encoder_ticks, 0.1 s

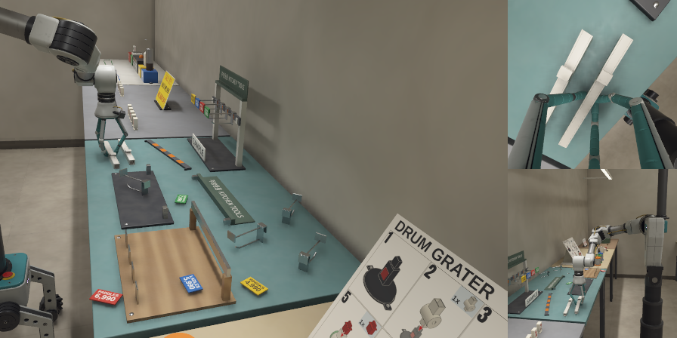R joints 79 27 -114 110 69 -68 -94, 471 -27 12, 1 0 -100, -100 -8 -1, 12, tips 0 -18 198, 4 8 195, -4 9 195. Torso joints 489. Base. Camera 369 -1596 589, 38 85 -37, 92 -38 9
2951,2352,756,3305,2835,1276,975,12,0,-18,198,4,8,195,-4,9,195,489,0,0,2048

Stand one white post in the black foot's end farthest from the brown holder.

2952,2351,756,3305,2836,1275,975,21,0,9,187,-18,-10,183,19,-11,182,489,0,0,2048
